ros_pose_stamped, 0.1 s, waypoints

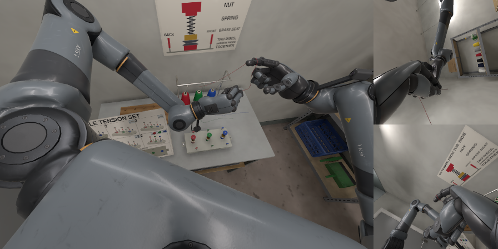R 423 -51 509, -64 75 16, 76 65 0, 50, tips 17 1 124, 28 91 125, 6 44 75, -13 40 67. L 453 -24 413, 94 -35 1, 29 76 -58, 0, tips 16 -42 124, 24 -50 125, 6 -44 69, -13 -41 61. Base. Head 22 62. Camera 109 24 742, 44 17 -88, 37 -93 0
right_pose: {position: {x: 0.4232, y: -0.0514, z: 0.5087}, orientation: {x: -0.273, y: -0.588, z: -0.318, w: 0.692}}
right_gripper: {position: 0.0500}
right_thumb: {thumb_x: 0.0170, thumb_y: 0.0009, thumb_z: 0.1238}
right_index: {index_x: 0.0276, index_y: 0.0910, index_z: 0.1252}
right_middle: {middle_x: 0.0056, middle_y: 0.0436, middle_z: 0.0751}
right_ring: {ring_x: -0.0131, ring_y: 0.0402, ring_z: 0.0666}
left_pose: {position: {x: 0.4531, y: -0.0245, z: 0.4125}, orientation: {x: -0.090, y: 0.699, z: -0.333, w: 0.626}}
left_gripper: {position: 0.0000}
left_thumb: {thumb_x: 0.0157, thumb_y: -0.0421, thumb_z: 0.1243}
left_index: {index_x: 0.0238, index_y: -0.0504, index_z: 0.1249}
left_middle: {middle_x: 0.0056, middle_y: -0.0439, middle_z: 0.0691}
left_ring: {ring_x: -0.0133, ring_y: -0.0414, ring_z: 0.0612}
base: {forward: 0.0000, left: 0.0000, turn_left: 0.000}
head: {pan: 0.380, tilt: 1.083}

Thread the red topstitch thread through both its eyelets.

right_pose: {position: {x: 0.4399, y: -0.0663, z: 0.4987}, orientation: {x: -0.292, y: -0.631, z: -0.300, w: 0.653}}
right_thumb: {thumb_x: 0.0170, thumb_y: 0.0019, thumb_z: 0.1237}
right_index: {index_x: 0.0274, index_y: 0.0912, index_z: 0.1252}
right_middle: {middle_x: 0.0056, middle_y: 0.0436, middle_z: 0.0752}
right_ring: {ring_x: -0.0133, ring_y: 0.0402, ring_z: 0.0660}
left_pose: {position: {x: 0.4545, y: -0.0253, z: 0.4124}, orientation: {x: -0.090, y: 0.700, z: -0.333, w: 0.626}}
left_gripper: {position: 0.0001}
left_thumb: {thumb_x: 0.0172, thumb_y: -0.0476, thumb_z: 0.1227}
left_index: {index_x: 0.0228, index_y: -0.0448, index_z: 0.1230}
left_middle: {middle_x: 0.0056, middle_y: -0.0439, middle_z: 0.0697}
left_ring: {ring_x: -0.0132, ring_y: -0.0415, ring_z: 0.0611}
